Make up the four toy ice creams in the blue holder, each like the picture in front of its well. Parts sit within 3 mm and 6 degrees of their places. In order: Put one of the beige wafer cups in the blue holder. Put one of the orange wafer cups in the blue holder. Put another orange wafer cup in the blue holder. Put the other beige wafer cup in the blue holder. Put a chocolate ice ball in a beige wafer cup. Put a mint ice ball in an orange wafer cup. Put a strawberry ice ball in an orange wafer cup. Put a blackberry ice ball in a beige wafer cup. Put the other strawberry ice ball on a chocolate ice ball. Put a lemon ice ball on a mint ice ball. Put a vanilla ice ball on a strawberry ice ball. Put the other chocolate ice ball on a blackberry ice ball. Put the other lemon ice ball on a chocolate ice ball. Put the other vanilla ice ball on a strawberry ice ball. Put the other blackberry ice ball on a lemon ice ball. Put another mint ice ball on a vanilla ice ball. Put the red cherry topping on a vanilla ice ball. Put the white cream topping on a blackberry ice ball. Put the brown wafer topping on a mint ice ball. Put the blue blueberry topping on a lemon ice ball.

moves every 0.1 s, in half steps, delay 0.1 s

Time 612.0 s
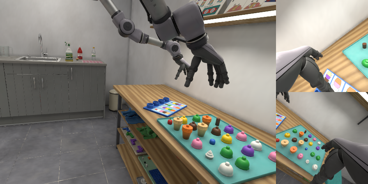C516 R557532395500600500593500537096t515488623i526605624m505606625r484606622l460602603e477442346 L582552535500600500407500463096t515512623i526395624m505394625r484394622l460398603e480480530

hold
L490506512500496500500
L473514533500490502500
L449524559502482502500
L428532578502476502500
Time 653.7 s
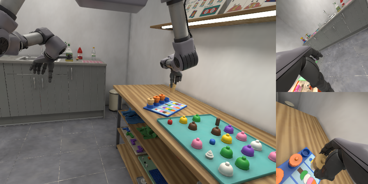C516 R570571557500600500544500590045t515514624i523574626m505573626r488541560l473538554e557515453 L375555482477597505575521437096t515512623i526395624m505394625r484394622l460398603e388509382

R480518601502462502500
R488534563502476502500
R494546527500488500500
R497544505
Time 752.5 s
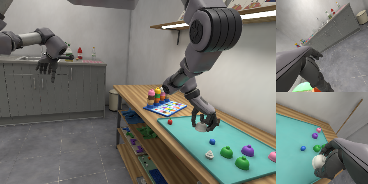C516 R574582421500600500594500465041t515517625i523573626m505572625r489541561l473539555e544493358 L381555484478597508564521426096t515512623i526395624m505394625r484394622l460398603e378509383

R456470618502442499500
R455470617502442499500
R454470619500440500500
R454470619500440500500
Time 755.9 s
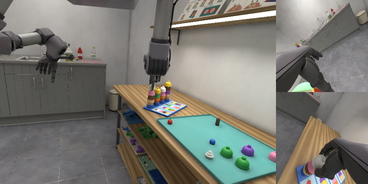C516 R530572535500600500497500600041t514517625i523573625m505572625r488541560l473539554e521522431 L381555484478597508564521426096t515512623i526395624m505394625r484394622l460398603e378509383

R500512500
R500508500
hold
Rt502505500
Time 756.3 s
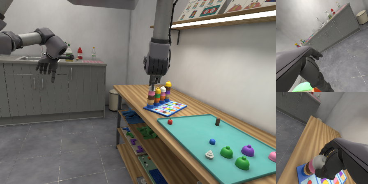C516 R530574535500600500497500600041t514516624i523573625m505572625r488541560l473539554e521522431 L381555484478597508564521426096t515512623i526395624m505394625r484394622l460398603e378509383

hold
hold
R500502500t500503500i500499500m500499500
R500504500t499500500i500499500m500501500
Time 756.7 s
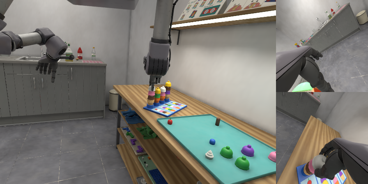C516 R530574535500600500497500600041t515516625i523573625m505572625r488541560l473539554e521522431 L381555484478597508564521426096t515512623i526395624m505394625r484394622l460398603e378509383

Rt499500500i500501500
R499504498t500499500m500501500
R499500498t500499500i500502500m500501500
R500490500t500499500m500502500
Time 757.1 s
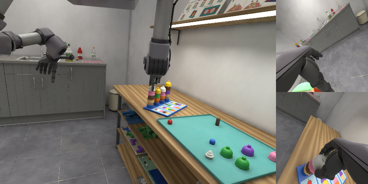C516 R530574535500600500497500600044t514515625i523574626m505573625r488541560l473539554e521522431 L381555484478597508564521426096t515512623i526395624m505394625r484394622l460398603e378509383

R500470500t500495500i500505500m500506500
R503454497t501493500i501509500m500510500r500499503l500499503
R520444477500508500500t501491500i501511500m500512500r500499504l500499504
R539446453500518500500t501490500i501511500m500512500r500499505l500499504
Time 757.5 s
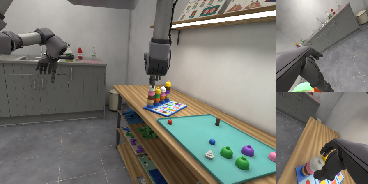C516 R530567534500600501498499600057t514509625i524582626m505581625r489540561l473538556e521522431 L381555484478597508564521426096t515512623i526395624m505394625r484394622l460398603e378509383

R564468426500528500500t500489500i501511500m500511500r500500503
R579498408498534501500t500491500i501509500m500509500r500500502l500500502
R584516398498538501500t500496500
R587524395500538500500
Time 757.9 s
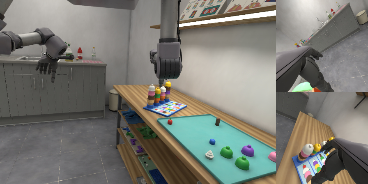C516 R544562517500600500520500598083t515497625i525595626m505595625r489540566l473537559e530522416 L381555484478597508564520426096t515512623i526395624m505394625r484394622l460398603e377509383

R586526399500538500500
R585526402499538498500
R584528400499538498500
R582528398500538500500
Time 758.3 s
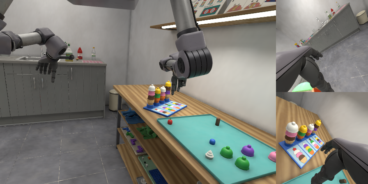C516 R563567495500600500547500588084t515497625i525596626m505596625r489540566l473538560e548514394 L381555484479597508564520426096t515512623i526395624m505394625r484394622l460398603e377509383

R584530400500538500500
R584530400500538500500
R582530400500538500500
R584532400500540500500
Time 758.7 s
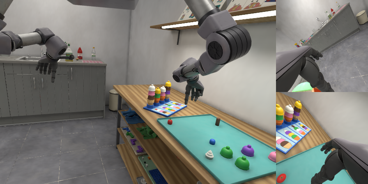C516 R581573473500600500569500572084t515497625i525596626m505596625r489540566l473538560e565499379 L381555484478597508564520426096t515512623i526395624m505394625r484394622l460398603e377509383

R584534400500540500500
R584534400500538500500
R582532400500538500500
R582532400500538500500
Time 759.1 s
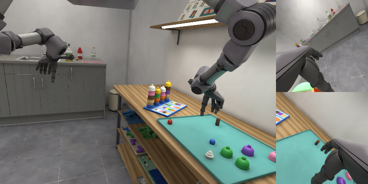C516 R599581452500600500587500550084t515497625i525596626m505596625r489540566l473538560e576485373 L381555484478597508564520426096t515512623i526395624m505394625r484394622l460398603e377509383

R584534400500538500500
R581534403500538500500
R577534409498536501500
R569530417498532501500
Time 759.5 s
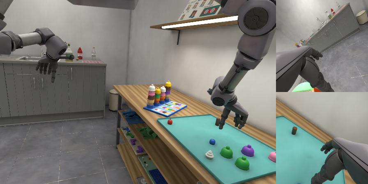C516 R615587433500600501596500526084t515497625i525596626m505596625r489540566l473538560e580479372 L381555484478597508564521426096t515512623i526395624m505394625r484394622l460398603e378509383

R555524433499526498500
R542518450499520498500
R526512466500512500500
R516506480500508500500
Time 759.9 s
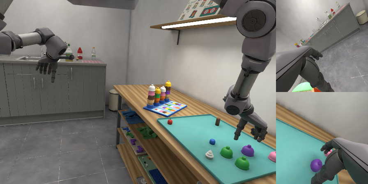C516 R629593416500600500600500505084t515497625i525596626m505596625r489540566l473538560e579480372 L381555484478597508564521426096t515512623i526395624m505394625r484394622l460398603e378509383

R509504490
hold
R500500500
hold
hold
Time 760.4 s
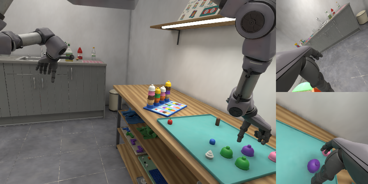C516 R630594415500600500600500503084t515497625i525596626m505596625r489540566l473538560e579480373 L381555484478597508564521426096t515512623i526395624m505394625r484394622l460398603e378509383

hold
R503524501t500502500i500498500m500497500
R504548501t500505500i499494500m500493500
R498554501t500508500i499491500m500490500
R499544498t500509500i499490500m500489500
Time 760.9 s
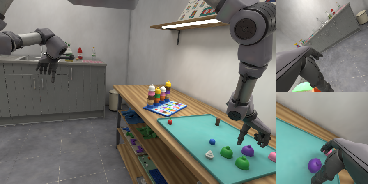C516 R631597415500600500600500503081t515498625i525595626m505594625r489540566l473538560e576486375 L381555484478597508564521426096t515512623i526395624m505394625r484394622l460398603e378509383

R502532499t500509500i499490500m500489500
R500518500t500509500i499490500m500489500
R498508501t500509500i499489500m500489500
Rt500508500i499493500m500495500
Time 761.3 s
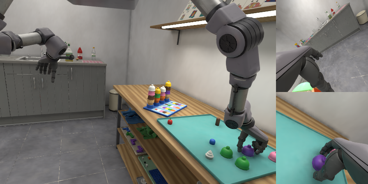C516 R631606415500600500600500503054t515510625i523580626m505579625r489540566l473538560e571494378 L381555484478597508564521426096t515512623i526395624m505394625r484394622l460398603e378509383

R500502500t500509500i500495500m500495500
Rt500500499i500498499m500499499
Rt501502499i500496499m500497499r500501498l500500498
R500500500i500497499r500500497
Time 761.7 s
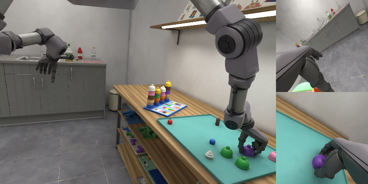C516 R631606415500600500600500503043t515516625i523574626m505573625r489540566l473538560e571494379 L381555484478597508564521426096t515512623i526395624m505394625r484394622l460398603e378509383

Rt501506500i500496500m500496500r500500497l500500497
Rm500497500r500500497
R501496502l500500498
R497482505t500506499r500501498l500501498
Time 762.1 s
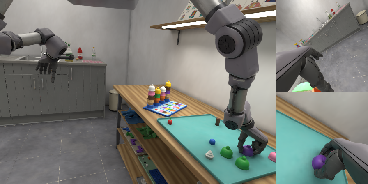C516 R631606415500600500600500503042t515515625i523572626m505572625r489540562l473538557e571494379 L381555484478597508564521426096t515512623i526395624m505394625r484394622l460398603e378509383

R492468513
R477458539
R459454571500502500500
R443456593
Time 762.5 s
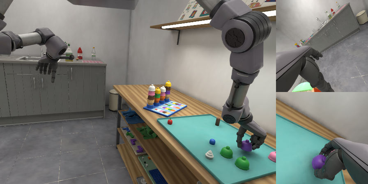C516 R628600419500600500600500503042t515515624i523572626m505572625r488541560l473538555e574489376 L381555484478597508564521426096t515512623i526395624m505394625r484394622l460398603e378509383

R435456608
R434458611500502500500
R432458612
R432460612
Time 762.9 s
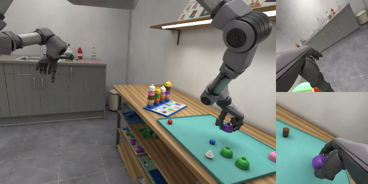C516 R617592438500600500600500502042t515515624i523572626m505572625r488541560l473538555e574491378 L381555484478597508564521426096t515512623i526395624m505394625r484394622l460398603e378509383

R434460611
R433460614
R432460612500502500500
R428460613
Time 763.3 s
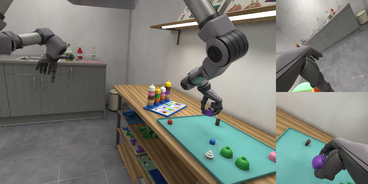C516 R601582465500600500600500501042t515515624i523572626m505572625r488541560l473538555e566503388 L381555484478597508564521426096t515512623i526395624m505394625r484394622l460398603e378509383

R428462613
R430462612
R430464610
R428464611
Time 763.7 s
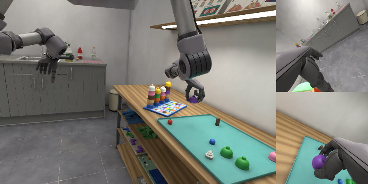C516 R587574486500600500600500500042t515515624i523572626m505572625r488541560l473538555e550517408 L381555484478597509564521426096t515512623i526395624m505394625r484394622l460398603e378509383

R427466609
R427466609500498500500
R426466607
R425466608
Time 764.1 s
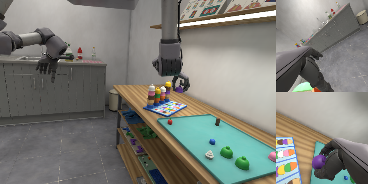C516 R569565513500600500600500500042t515515624i523572626m505572625r488541560l473538555e532521432 L381555484478597509564521426096t515512623i526395624m505394625r484394622l460398603e378509383

R423470604500498500500
R425474602
R430480593
R444492572503498501500
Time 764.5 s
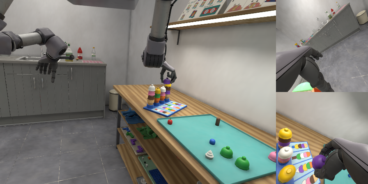C516 R553559536500600499600500502042t515515624i523572626m505572625r488541560l473538555e517515455 L381555484478597509564521426096t515512623i526395624m505394625r484394622l460398603e378509383

R460504550
R474512530
R486512520500500500500
R494508508
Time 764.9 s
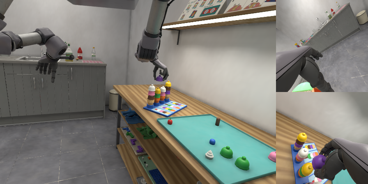C516 R543558548500600500600500502042t515515624i523572626m505572625r488541560l473538555e511508466 L381555484478597508564521426096t515512623i526395624m505394625r484394622l460398603e378509383

R499504503
hold
hold
hold
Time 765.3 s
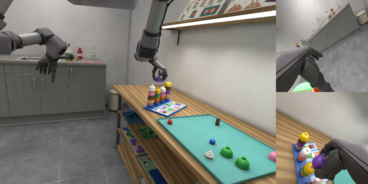C516 R542560550500600500600500502042t515515624i523572626m505572625r488541560l473538555e511507468 L381555484478597508564521426096t515512623i526395624m505394625r484394622l460398603e378509383

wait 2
R504522499
R505544496
R503546497
R502538499
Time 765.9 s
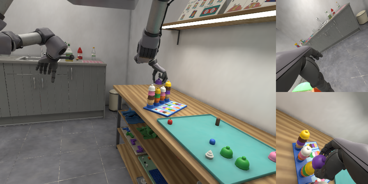C516 R543566549500600500600500503042t515515624i523572626m505572625r488541560l473538555e512507468 L381555484478597508564521426096t515512623i526395624m505394625r484394622l460398603e378509383

R500528500
R500520500
R500516500
R500514500
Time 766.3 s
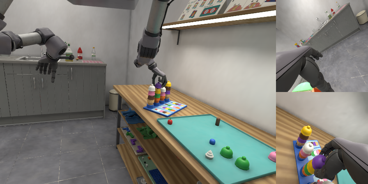C516 R543572549500600500600500502042t515515624i523572626m505572625r488541560l473538555e512507468 L381555484478597508564521426096t515512623i526395624m505394625r484394622l460398603e378509383

R500510500
R500506500
R501502502
R500502500
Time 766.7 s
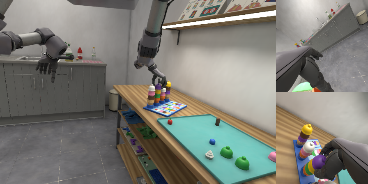C516 R543574549500600500600500503042t515515624i523572626m505572625r488541560l473538555e512507469 L381555484478597508564521426096t515512623i526395624m505394625r484394622l460398603e378509383

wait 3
Rt500502500i500498500m500498500
R500504500t500501500i500499500m500499500
Rt500499500i500501500m500501500
hold
R499500498t500499500i500502500m500502500
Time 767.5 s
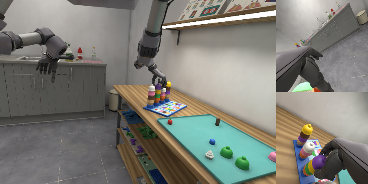C516 R543574549500600500600500503043t515514624i523572626m505572626r488541560l473538555e512506469 L381555484478597508564521426096t515512623i526395624m505394625r484394622l460398603e378509383

R500490500t500499500i500502500m500502500
R500472500t500495500i501505500m500505500
R501452497t500493500i501510500m500510500r500499503l500499502
R506434485t500491500i501512500m500512500r500499504l500499503
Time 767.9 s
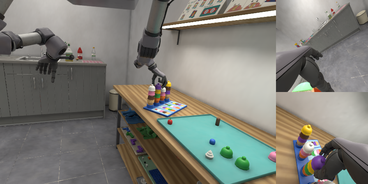C516 R543571549500600500600500502049t515512624i523576626m505575626r488541560l473538555e512507468 L381555484478597508564521426096t515512623i526395624m505394625r484394622l460398603e378509383

R515428463500502500500t500491500i501512500m500512500r500499504l500499504
R532454426500506500500t500490500i501511500m500512500r500500503
R548484393498508501500t500491500i501509500m500510500
R553510376497508499500t500495500
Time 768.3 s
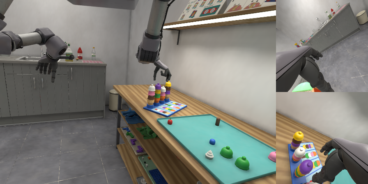C516 R545558544500600501600500501072t515502624i524589626m505588626r489540564l473537558e513513459 L381555484478597508564521426096t515512623i526395624m505394625r484394622l460398603e378509383

R554520378499508498500t501500500
R553528376500510500500
R553530376498510501500t500502500
R554530378498510501500
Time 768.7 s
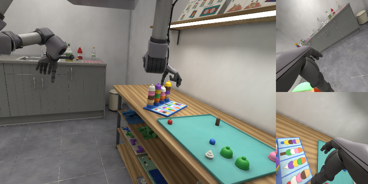C516 R556561518500600501600500495085t515496625i525596626m505596626r489540566l473537559e521521435 L381555484478597508564521426096t515512623i526395624m505394625r484394622l460398603e377509383

R553532381500508500500
R553532381499508498500
R552532379497508499500
R551534383498508501500
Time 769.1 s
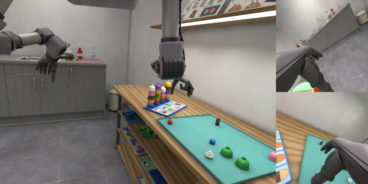C516 R569568488500600500599500488084t515498625i525596626m505596626r489540566l473537559e534521409 L381555484478597508564520426096t515512623i526395624m505394625r484394622l460398603e377509383

R553536381500510500500
R552536379500510500500
R552536379500508500500
R553536381500508500500
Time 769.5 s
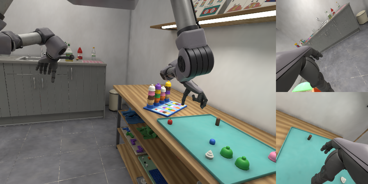C516 R580576462500600500598500481084t515498625i525596626m505596626r489540566l473537559e548511387 L381555484478597508564520426096t515512623i526395624m505394625r484394622l460398603e377509383

R552536379498510501500
R549536384498508501500
R549538384500508500500
R548536391500508500500
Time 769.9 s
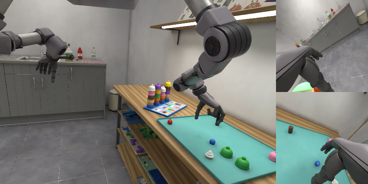C516 R592584436500600500597500475084t515498625i525596626m505596626r489540566l473537559e561496371 L381555484478597508564521426096t515512623i526395624m505394625r484394622l460398603e377509383

R546534398500508500500
R536526420500506500500
R526522439500504500500
R514514461
